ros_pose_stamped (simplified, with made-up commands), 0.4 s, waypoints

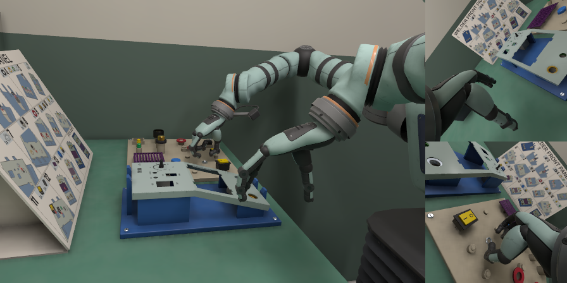R 562 -309 16, 1 0 -100, 91 41 1, 14, tips 14 21 91, 14 57 92, 5 37 63. L 504 56 97, 4 0 -100, -100 7 -4, 81, tips 13 10 103, 17 -88 105, 3 -88 105. Base. Camera 661 447 294, -15 -94 -29, -99 13 7
right_pose: {position: {x: 0.5615, y: -0.3086, z: 0.0155}, orientation: {x: 0.544, y: 0.839, z: 0.002, w: 0.002}}
right_gripper: {position: 0.0136}
right_thumb: {thumb_x: 0.0138, thumb_y: 0.0207, thumb_z: 0.0908}
right_index: {index_x: 0.0141, index_y: 0.0573, index_z: 0.0918}
right_middle: {middle_x: 0.0052, middle_y: 0.0365, middle_z: 0.0625}
left_pose: {position: {x: 0.5038, y: 0.0564, z: 0.0965}, orientation: {x: -0.680, y: 0.733, z: -0.013, w: 0.014}}
left_gripper: {position: 0.0806}
left_thumb: {thumb_x: 0.0128, thumb_y: 0.0096, thumb_z: 0.1032}
left_index: {index_x: 0.0172, index_y: -0.0881, index_z: 0.1046}
left_middle: {middle_x: 0.0032, middle_y: -0.0882, middle_z: 0.1051}
base: {forward: 0.0000, left: 0.0000, turn_left: 0.000}

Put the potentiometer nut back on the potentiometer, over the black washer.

right_pose: {position: {x: 0.5610, y: -0.3085, z: -0.0004}, orientation: {x: 0.543, y: 0.840, z: 0.004, w: 0.002}}
right_gripper: {position: 0.0129}
right_thumb: {thumb_x: 0.0138, thumb_y: 0.0206, thumb_z: 0.0909}
right_index: {index_x: 0.0138, index_y: 0.0574, index_z: 0.0918}
right_middle: {middle_x: 0.0051, middle_y: 0.0366, middle_z: 0.0627}
left_pose: {position: {x: 0.5040, y: 0.0570, z: 0.0965}, orientation: {x: -0.680, y: 0.733, z: -0.014, w: 0.013}}
left_thumb: {thumb_x: 0.0126, thumb_y: 0.0104, thumb_z: 0.1031}
left_index: {index_x: 0.0173, index_y: -0.0881, index_z: 0.1046}
left_middle: {middle_x: 0.0033, middle_y: -0.0883, middle_z: 0.1049}
